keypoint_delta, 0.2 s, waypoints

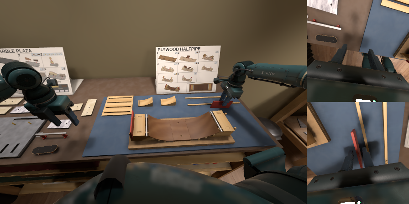R 401 456 458, 0 100 -1, 0 1 100, 26. L -339 367 255, 1 100 0, 100 -1 5, 60. Base. Head -15 45. Camera 1378, 0 71 71, 100 0 0

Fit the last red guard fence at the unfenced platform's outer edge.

R500504500500500500500500500 L500500500 B500500500
